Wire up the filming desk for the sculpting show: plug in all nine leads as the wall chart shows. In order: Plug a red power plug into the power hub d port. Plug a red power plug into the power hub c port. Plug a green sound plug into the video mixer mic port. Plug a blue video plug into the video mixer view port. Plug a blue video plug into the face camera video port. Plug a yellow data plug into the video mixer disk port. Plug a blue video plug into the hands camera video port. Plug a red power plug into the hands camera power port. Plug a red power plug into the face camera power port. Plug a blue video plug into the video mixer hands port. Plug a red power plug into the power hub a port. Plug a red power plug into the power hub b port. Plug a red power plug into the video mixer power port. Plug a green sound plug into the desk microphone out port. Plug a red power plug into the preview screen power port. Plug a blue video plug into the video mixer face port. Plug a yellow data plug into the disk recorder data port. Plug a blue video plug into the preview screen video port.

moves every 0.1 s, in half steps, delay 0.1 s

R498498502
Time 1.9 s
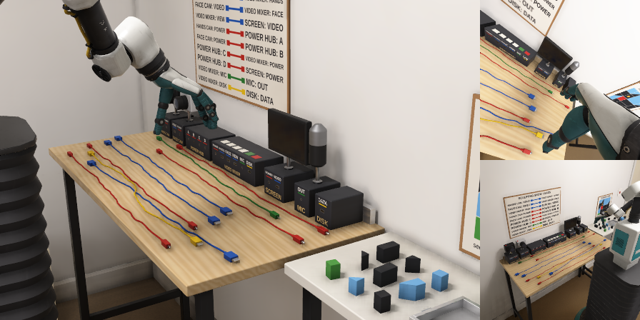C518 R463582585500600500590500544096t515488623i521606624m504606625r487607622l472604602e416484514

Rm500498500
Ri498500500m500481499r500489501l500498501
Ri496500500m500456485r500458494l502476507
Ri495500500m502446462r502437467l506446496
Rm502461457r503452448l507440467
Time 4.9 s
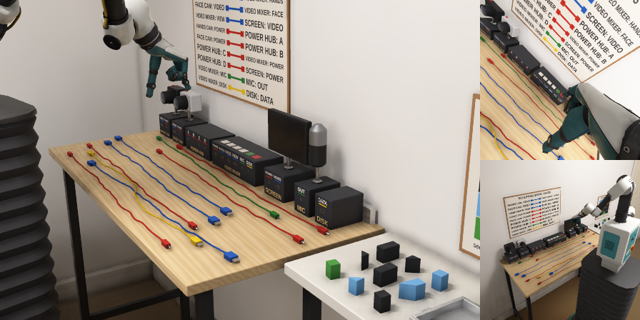C518 R447574654500600500574500567072t515488623i515606624m506543574r490540566l478539559e421475574

B509565575
B509560570
B508556564
B507549556
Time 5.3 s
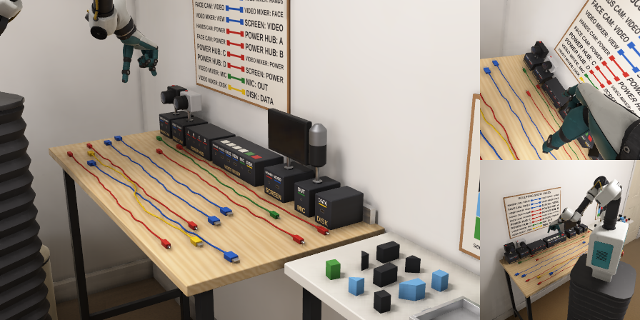C518 R420574705500600500557500582072t515488623i515606624m506543574r490540566l478539559e413476620

B507541548
B506531537
B504521525
B502511513
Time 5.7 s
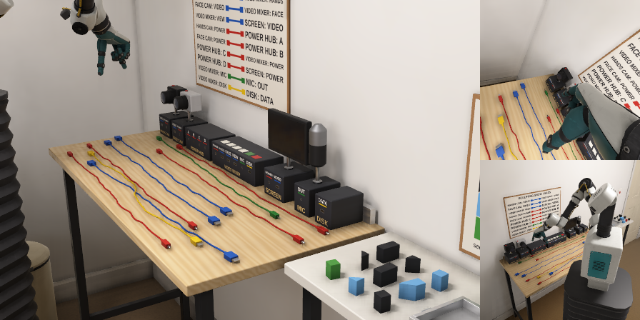C518 R396574734500600500544500590072t515488623i515606624m506543574r490540566l478539559e403477648

hold
hold
hold
hold
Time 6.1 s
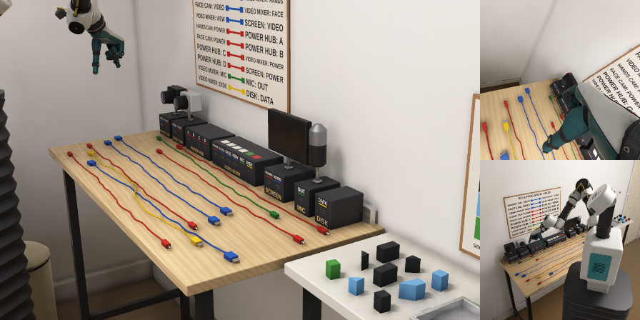C518 R394574737500600500542500591072t515488623i515606624m506543574r490540566l478539559e401476652

hold
hold
hold
hold
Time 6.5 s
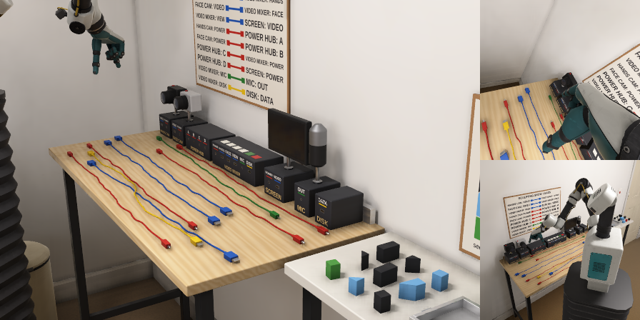C518 R393574737500600500542500591072t515488623i515606624m506543574r490540566l478539559e401476653

hold
hold
hold
R494494501
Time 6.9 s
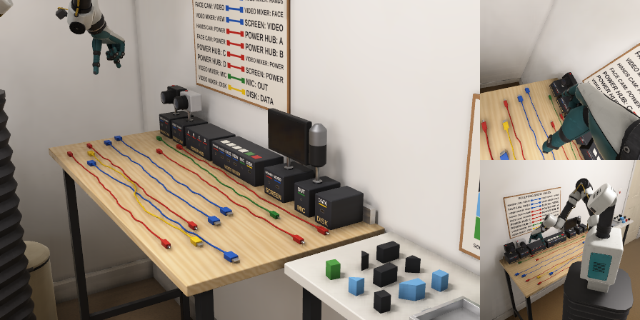C518 R393574737500600500542500591072t515488623i515606624m506543574r490540566l478539559e401476653

hold
hold
hold
R516494499507508505500t500510502i500490502
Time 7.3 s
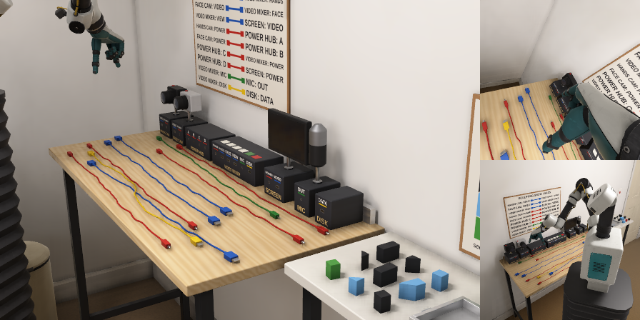C518 R393574737500600500542500591072t515488623i515606624m506543574r490540566l478539559e400476653

R534492498514518510500t500512502i500489502
R549492492519524515500t500514501i500486501
R557492488519528517500t500510500i500489500
R558498486519530517500t500508499i500490499
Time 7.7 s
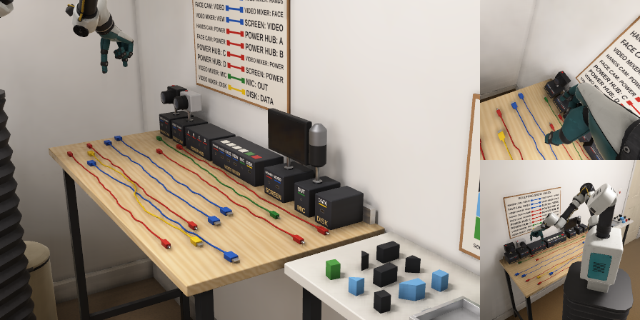C518 R403572736491599513556495582047t515504625i515589626m506543574r490540566l478539559e408490638

R556502484519530517500t500509499i500490499
R553508481518530519500t500510500i500488500
R551516477518530519500t500511500i500488500
R549538477513526516500t500510500i500488500
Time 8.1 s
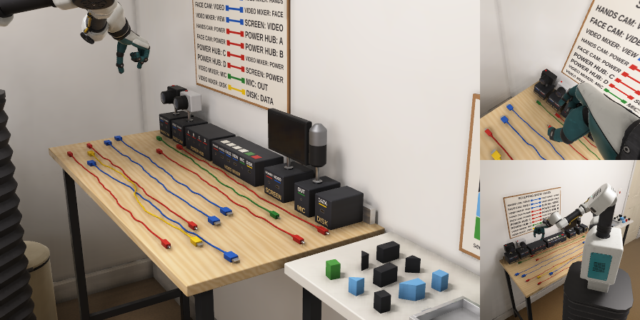C518 R413574733482595527572494569031t515514624i515576625m506543574r490540566l478539559e411507626

R548558482511522514500t500509500i500495500
R541570489508518511500t500509500i500496500
R534574498507514507500t500502499i500495499
R523568502505508505500t500502500i500497500
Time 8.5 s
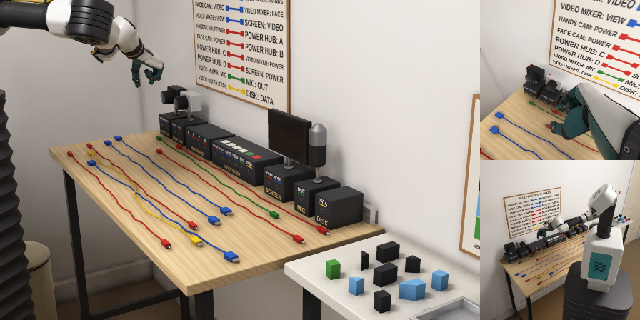C518 R423586730478590538582496557016t515525624i516568625m506543574r490540566l478539559e410527618

R513556504503506506500t501510498i501491498r500500499
R509546505t502524493i503479493m500500497r500500497l501501498
R509542505503504504500t500501500i500499500m500501500r500501500l501500500
R509542503503504506500t499491503i498510503m500500501r500500501l500500501
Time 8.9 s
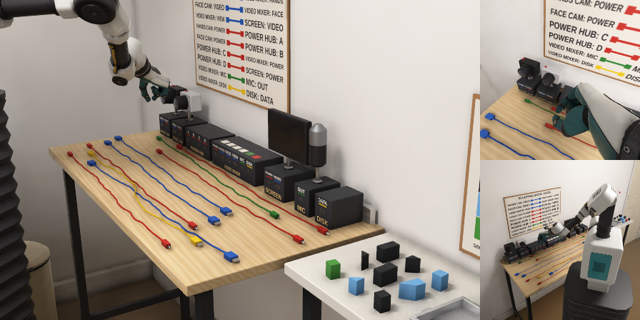C518 R427600731477588541585498553000t516539621i517553622m506544572r490540564l479539558e413513632

R506534501501504504500
R502516500t499495501
hold
hold
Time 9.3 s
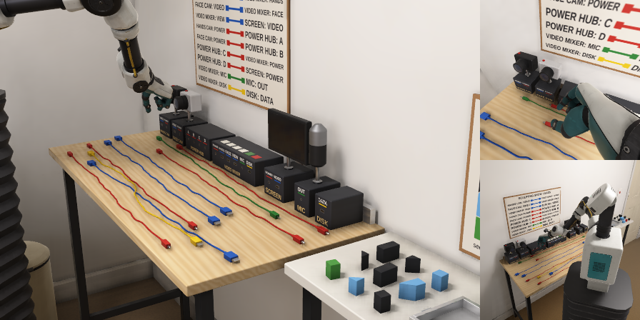C518 R428605731476588541586499552012t515528624i515565625m506543574r490540566l478539560e414511638

hold
hold
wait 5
R498494498
R500494498
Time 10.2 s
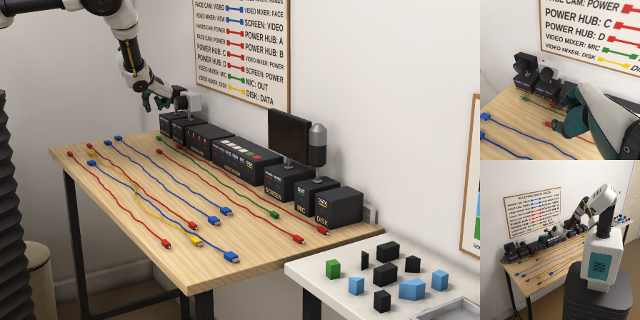C518 R428605731476588542586499551012t515528624i515565625m506543574r490540566l478539560e414511638

R505496495500502498500
R512496490499502496500
R518496487499504494500
R523496482499504492500
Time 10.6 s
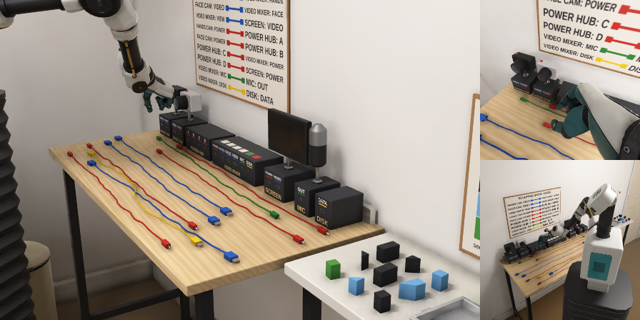C518 R430605730477588542586498551012t515528624i515565625m506543574r490540566l478539560e414512636

R528498475498506490500
R533500470498508490500
R535502468496508490500
R536502463494508491500
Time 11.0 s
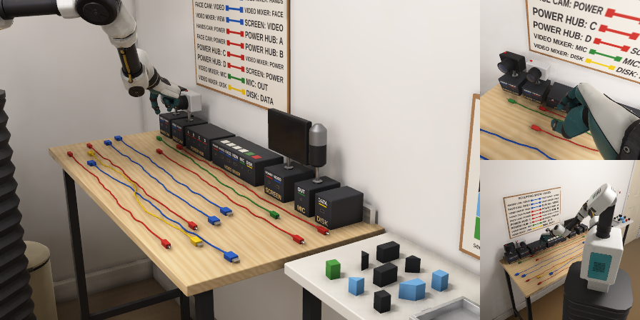C518 R438605724486590541588493546012t515528624i515565625m506543574r490540566l478539560e413517628

R538502459494510491500
R535504457494510491500
R531504458495512493500
R522502466497512494500
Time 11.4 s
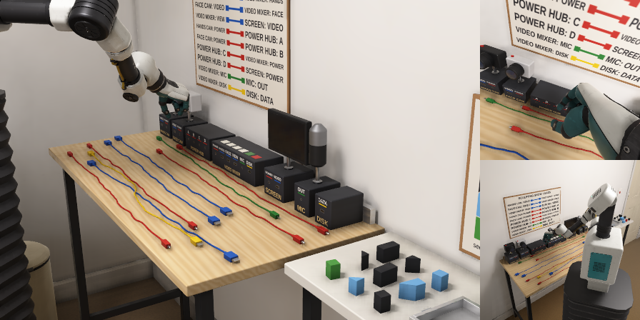C518 R446607716493592538590489541012t515528624i515565625m506543574r490540566l478539560e411524620

R512500476500510498500e470580454
R502500489502508500500e468586465
R492500501503506504500e466590478
R482504513503504506500e464590490
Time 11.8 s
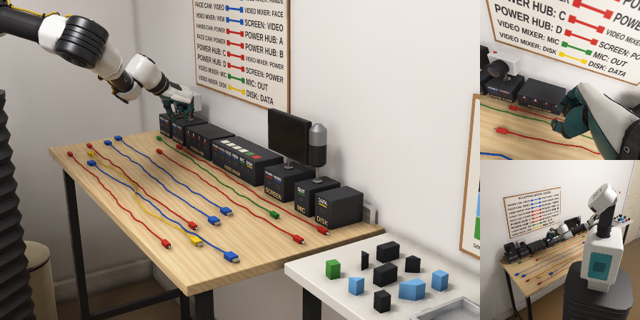C518 R449608711497592538593488534012t515528624i515565625m506543574r490540566l478539560e405540610

R472504523503500508500e466588502
R463506531504496510500e466584512
R458502538504490510500
R455500542504488510500
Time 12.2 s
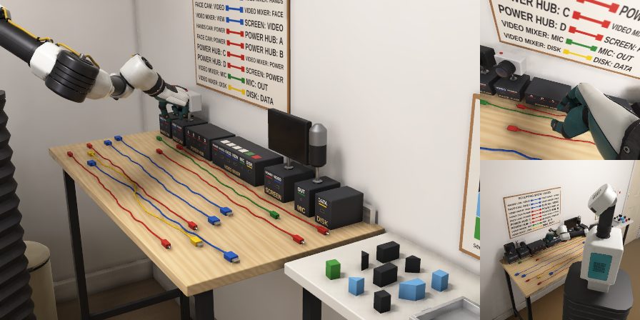C518 R444609715492591541594493534012t515528624i515565625m506543574r490540566l478539560e398559610

R455498544506488509500
R455494544506486509500
R460494539503486508500
R465492534503488506500
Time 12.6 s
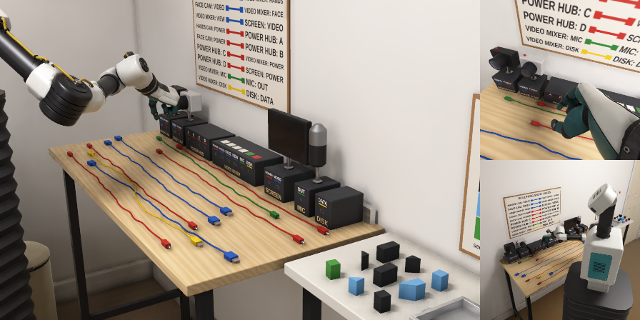C518 R433609725480588543590499544012t515528624i515565625m506543574r490540566l478539560e390575619

R472492527505490503500
R481492518502494502500
R488494510
hold
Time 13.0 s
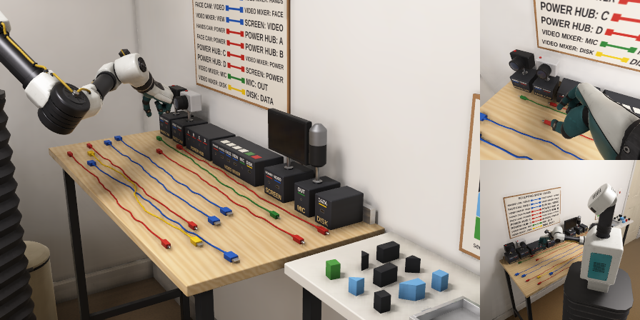C518 R428608730476587543587500549012t515528624i515565625m506543574r490540566l478539560e388579622

hold
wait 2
R498498500
R498500500
hold
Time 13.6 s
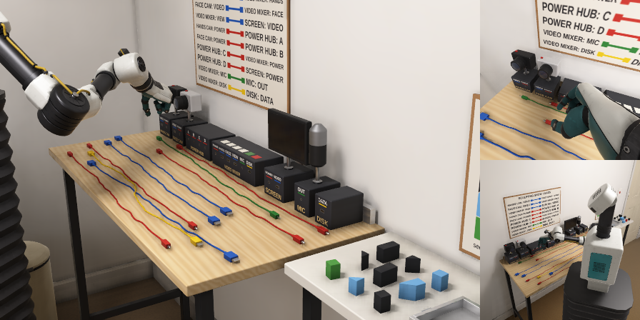C518 R428608730476587543587500549012t515528624i515565625m506543574r490540566l478539560e388579622

R498498502
hold
hold
R507518505502498500500
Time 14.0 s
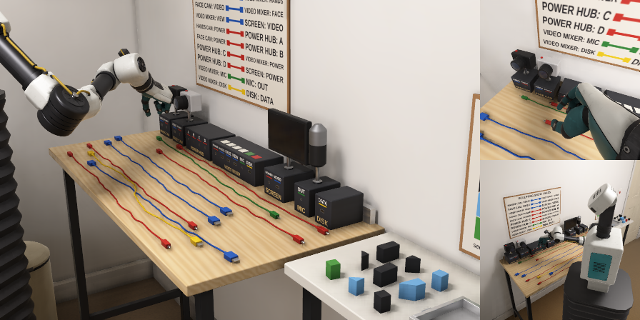C518 R428608730476587543587500549012t515528624i515565625m506543574r490540566l478539560e388580623

R514542510
R516570511500500502500
R514586510
R509580507
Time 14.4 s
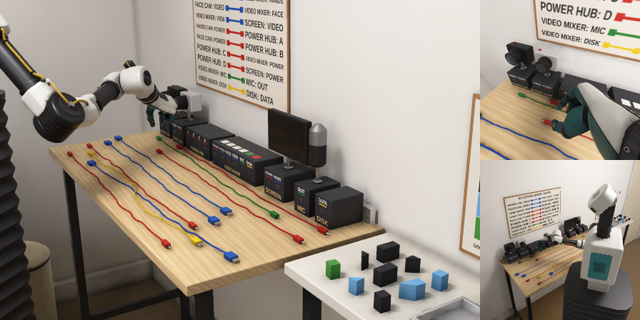C518 R431622732474587543587501550012t515528624i515565625m506543574r490540566l478539560e381587629

R505562505
R500532502
R498510500
hold
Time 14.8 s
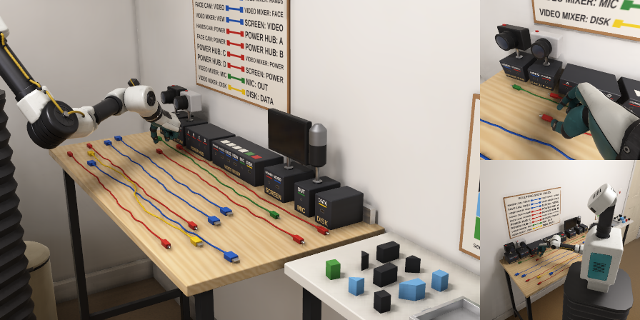C518 R432631733475587543587500550012t515528624i515565625m506543574r490540566l478539560e377591632

hold
hold
R490514514
R484532525500502498500
R484538525
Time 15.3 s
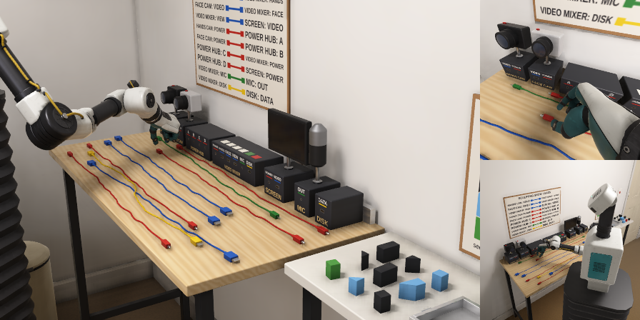C518 R431634735475587543587500549012t515528624i515565625m506543574r490540566l478539560e374594636

R489534516
R493524507
R496512501
hold
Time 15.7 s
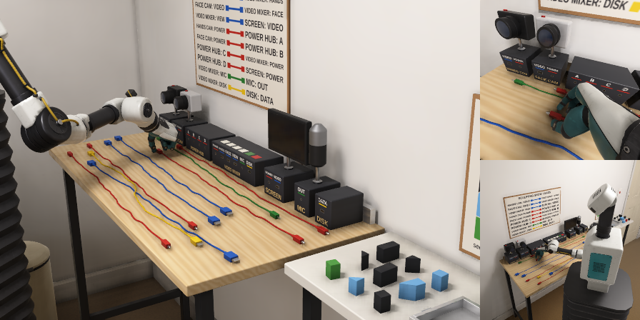C518 R429640737476587543587500549012t515528624i515565625m506543574r490540566l478539560e371596640

R498498500
hold
hold
hold
R498498500
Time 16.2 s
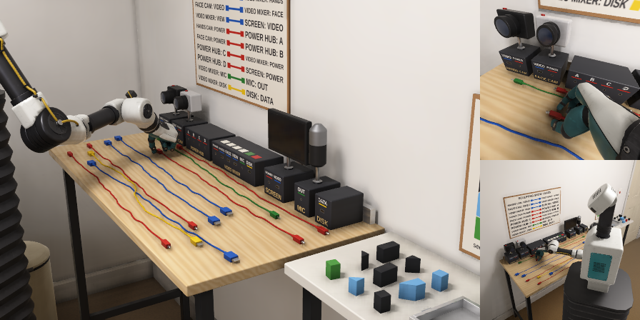C518 R429640737476587543587500549012t515528624i515565625m506543574r490540566l478539560e370596640

R498500500
R498500500
R498500500
R498496500
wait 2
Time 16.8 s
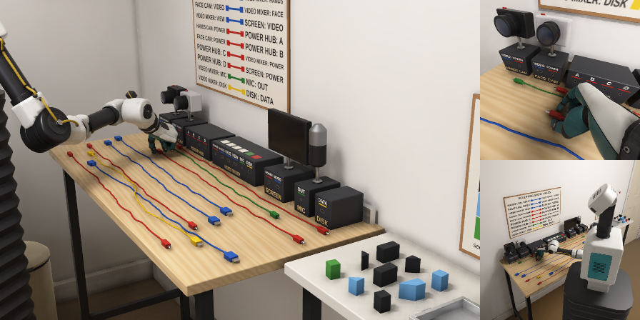C518 R429641737476587543587500549012t515528624i515565625m506543574r490540566l478539560e370596640

R498498500
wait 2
Rt500505500i500495500
hold
Rt500505500i500495500
Rt500504500i501495500
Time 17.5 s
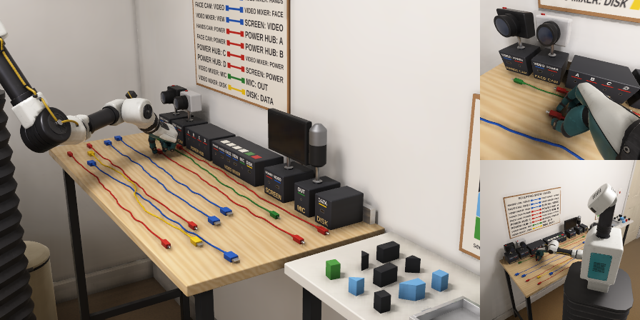C518 R429641737476587543587500549007t515531624i515562626m506543574r490540566l478539560e370596640

Rt500504500
Rt500501500i500498500
Rt500505498i500494498m500500499r500500499l501500499
Rt501509497i502490496m500500497r500500497l501500497
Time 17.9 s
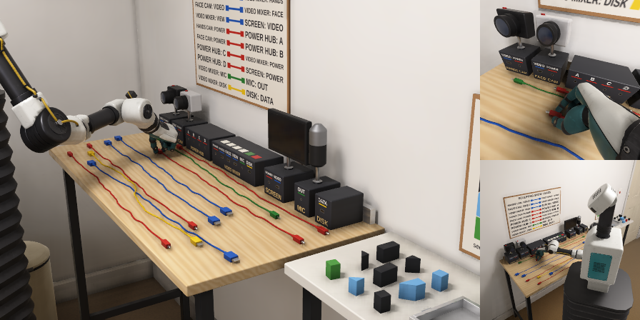C518 R429641737476587543587500549002t515534625i516559626m506543574r490540566l478539560e370596640

R500488498500502500500t501510497i502490496
R499464496500506500500t501505498i501495498m500500497r500500497l501500497
R501442494500516500500i500496499m500500497r500500497
R504434487500536500500m500500497r500500497l500500498
